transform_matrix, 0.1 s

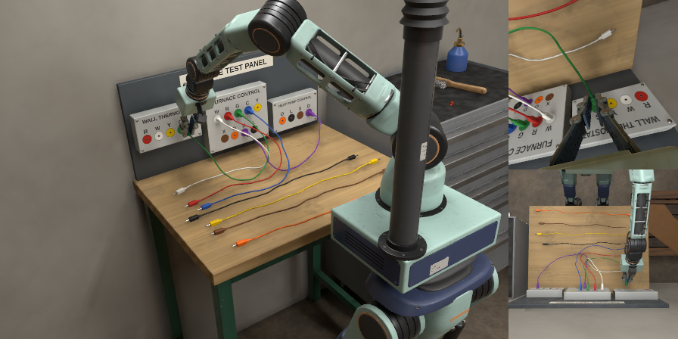R 699 231 168, 57 0 -82, -1 100 0, 11. Base. Camera -622 742 785, 77 -42 -48, -51 -86 -6
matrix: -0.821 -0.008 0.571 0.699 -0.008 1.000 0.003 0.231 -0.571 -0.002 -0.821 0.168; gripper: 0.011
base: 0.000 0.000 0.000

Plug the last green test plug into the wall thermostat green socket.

matrix: -0.820 -0.009 0.573 0.707 -0.008 1.000 0.004 0.231 -0.573 -0.001 -0.820 0.168; gripper: 0.000
